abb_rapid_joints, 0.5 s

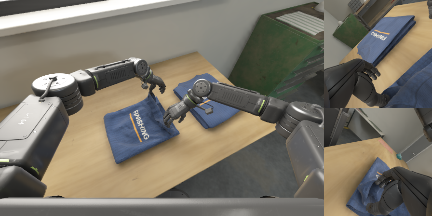R joints 62 38 -84 93 111 -61 -74, 428 -57 886, -5 12 -99, -41 90 13, 46, tips 12 10 104, 18 68 105, 3 69 105, -10 69 102, -24 71 92. L joints 76 17 -96 58 99 -47 -31, 612 28 886, -4 10 -99, -41 91 11, 46, tips 13 -10 105, 18 -69 105, 3 -69 106, -11 -69 102, -23 -71 92. Torso joints 769. Base. Head 0 54. Camera 128 -1 1428, 58 0 -82, 0 -100 0
T_ROB_R: MoveAbsJ [62.4,38.3,-83.8,92.9,110.5,-61.5,-74.2], vmax, fine, tool0;
T_ROB_R: g_MoveTo 45.8;
T_ROB_R: Set_thumb [12.5,10.1,104.3];
T_ROB_R: Set_index [17.7,68.3,105.5];
T_ROB_R: Set_middle [3.1,68.5,105.0];
T_ROB_R: Set_ring [-10.4,69.0,101.9];
T_ROB_R: Set_little [-23.6,70.6,92.0];
T_ROB_L: MoveAbsJ [76.2,17.2,-95.9,58.3,99.4,-46.8,-30.9], vmax, fine, tool0;
T_ROB_L: g_MoveTo 46.2;
T_ROB_L: Set_thumb [12.9,-10.1,104.6];
T_ROB_L: Set_index [17.7,-69.1,105.3];
T_ROB_L: Set_middle [3.5,-68.7,105.6];
T_ROB_L: Set_ring [-10.6,-68.8,102.3];
T_ROB_L: Set_little [-23.4,-70.6,92.1];
Set_torso [768.6];
Set_base [0.0,0.0,0.0];
Set_head [0.1,54.4];

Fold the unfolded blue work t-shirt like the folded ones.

T_ROB_R: MoveAbsJ [72.1,27.8,-91.2,97.8,93.6,-63.3,-49.6], vmax, fine, tool0;
T_ROB_R: Set_thumb [12.5,9.3,104.2];
T_ROB_R: Set_index [17.7,68.2,105.4];
T_ROB_R: Set_middle [2.9,68.5,104.9];
T_ROB_R: Set_ring [-10.3,68.7,101.7];
T_ROB_R: Set_little [-24.0,70.2,92.2];
T_ROB_L: MoveAbsJ [71.8,36.3,-92.4,82.3,100.8,-32.5,-32.9], vmax, fine, tool0;
T_ROB_L: g_MoveTo 45.7;
T_ROB_L: Set_thumb [12.9,-10.2,104.6];
T_ROB_L: Set_index [17.5,-68.9,105.3];
T_ROB_L: Set_middle [3.5,-68.8,105.7];
T_ROB_L: Set_ring [-10.9,-69.4,102.4];
T_ROB_L: Set_little [-23.3,-70.7,92.1];
Set_base [0.1,0.0,0.0];
